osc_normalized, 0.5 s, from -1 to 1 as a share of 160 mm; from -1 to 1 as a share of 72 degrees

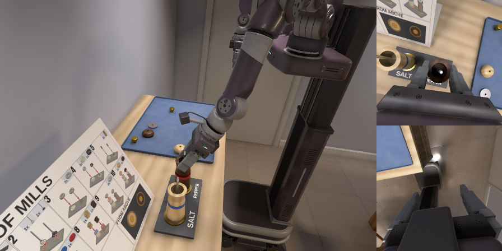R 266 -211 1064, 0 0 -100, 0 -100 0, 94. L 411 557 970, 50 4 -87, 9 -100 0, 47. Base. Camera 347 1103 1431, 9 -85 -52, -98 -16 8

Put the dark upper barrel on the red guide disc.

[-0.002, -0.002, 0.000, 0.000, 0.000, 0.000, -1.00, -0.008, -0.003, -0.042, 0.000, 0.000, 0.000, 0.22, 0.000, 0.000, 0.000]
